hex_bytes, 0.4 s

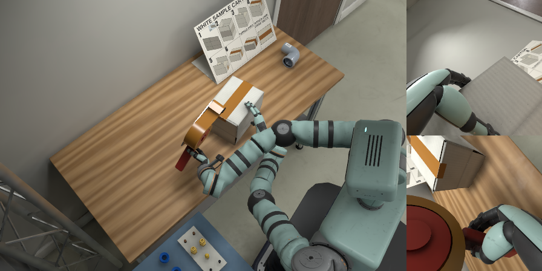R -85 1203 629, -63 -11 77, 24 92 33, 12, tips -2 31 100, 21 52 104, 4 58 107. L 150 1284 827, -43 46 78, 22 89 -40, 81, tips 13 10 103, 18 -89 104, 3 -90 105. Base. Camera 1419, -3 87 49, 100 4 0

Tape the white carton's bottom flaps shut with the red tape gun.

79D8D67E58108017CCFFF8527F08217F67E77FC8037D07DA7FC8007FE8008008001A9800800800800800800800800800800800800
